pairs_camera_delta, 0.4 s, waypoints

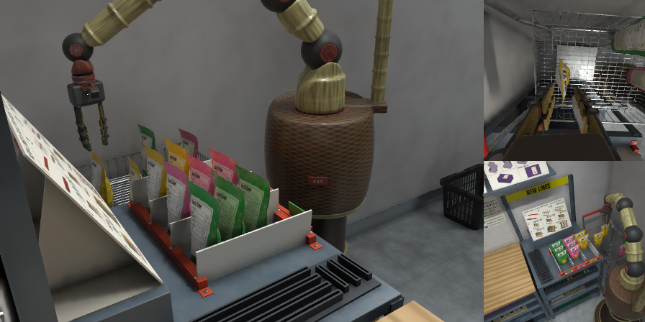R -444 -62 1379, 5 92 39, 80 -28 54, 42. Base. Camera 600, -3 -92 -40

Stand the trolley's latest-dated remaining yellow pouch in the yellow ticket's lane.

position x=-6 y=+4 z=+7 rotation rx=+0.4 ry=-0.3 rz=+0.7 grip=+4 | base forward=+0 left=+0 turn_left=+0.0
